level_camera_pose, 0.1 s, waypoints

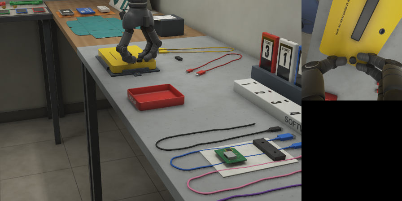R -43 392 1318, 0 100 -1, 76 1 64, 23, tips 0 -23 159, 15 22 160, -15 22 160. Base. Camera 1278, 0 37 93, 100 1 0
R489598579500600499576501564023t500500500i500500500m500500500 B500500500

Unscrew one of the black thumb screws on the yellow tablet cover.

R489599579499600500575501566024t500499500
